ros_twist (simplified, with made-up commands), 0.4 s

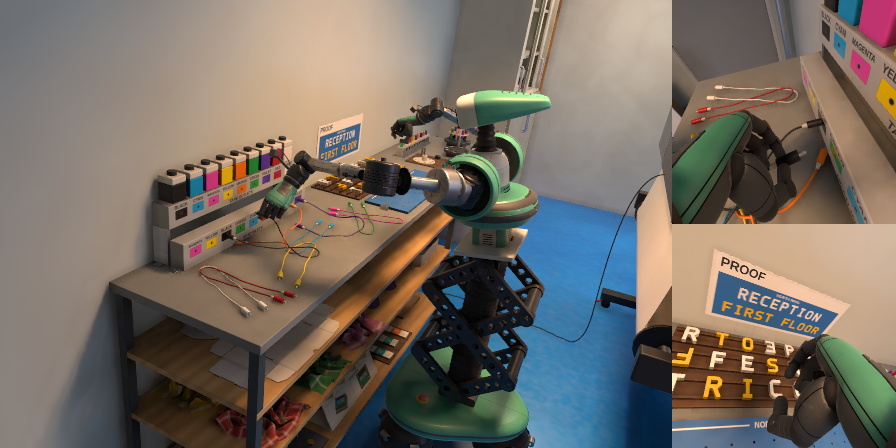R 491 -339 227, 24 11 -96, 89 -42 17, 12, tips 17 28 107, 17 66 108, 6 43 75, -10 41 66, -22 39 60. L 616 447 97, 40 7 -91, 17 -98 0, 0, tips 17 -37 105, 18 -59 107, 6 -45 63, -10 -42 56, -22 -41 51. Base. Camera -264 1748 756, 40 -83 -39, -88 -47 9

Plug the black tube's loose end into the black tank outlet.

right_twist: {linear: {x: 0.000, y: 0.000, z: 0.000}, angular: {x: 0.00, y: 0.00, z: 0.00}}
right_gripper: {position: 0.012}
right_thumb: {thumb_x: 0.000, thumb_y: 0.000, thumb_z: 0.000}
right_index: {index_x: 0.000, index_y: 0.000, index_z: 0.000}
right_middle: {middle_x: 0.000, middle_y: 0.000, middle_z: 0.000}
right_ring: {ring_x: 0.000, ring_y: 0.000, ring_z: 0.000}
right_little: {little_x: 0.000, little_y: 0.000, little_z: 0.000}
left_twist: {linear: {x: -0.112, y: 0.097, z: 0.107}, angular: {x: 0.01, y: 0.01, z: 0.07}}
left_gripper: {position: 0.000}
left_thumb: {thumb_x: 0.000, thumb_y: 0.000, thumb_z: 0.000}
left_index: {index_x: 0.000, index_y: 0.000, index_z: 0.000}
left_middle: {middle_x: 0.000, middle_y: 0.000, middle_z: 0.000}
left_ring: {ring_x: 0.000, ring_y: 0.000, ring_z: 0.000}
left_little: {little_x: 0.000, little_y: 0.000, little_z: 0.000}
cmd_vel: {linear: {x: 0.000, y: 0.000}, angular: {z: 0.000}}
